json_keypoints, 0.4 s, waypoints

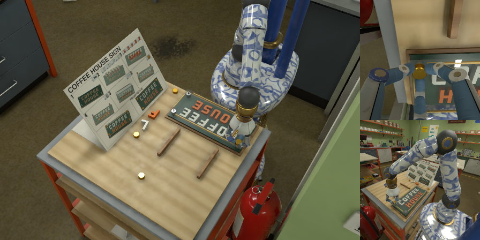R 418 170 67, 0 1 -100, -54 -84 0, 19, tips 0 -18 147, 15 9 146, -15 9 147. Base. Camera 1220 398 1209, -53 -33 -79, -54 84 1
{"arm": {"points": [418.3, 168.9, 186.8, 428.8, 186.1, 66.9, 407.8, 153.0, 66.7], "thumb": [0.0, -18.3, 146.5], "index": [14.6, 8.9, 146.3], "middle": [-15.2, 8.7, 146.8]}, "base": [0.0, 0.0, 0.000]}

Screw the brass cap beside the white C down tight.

{"arm": {"points": [418.6, 169.0, 188.1, 423.3, 191.0, 68.2, 413.6, 148.3, 68.0], "thumb": [0.0, -21.1, 146.3], "index": [17.0, 10.4, 146.4], "middle": [-16.6, 9.5, 147.2]}, "base": [0.0, 0.2, 0.000]}
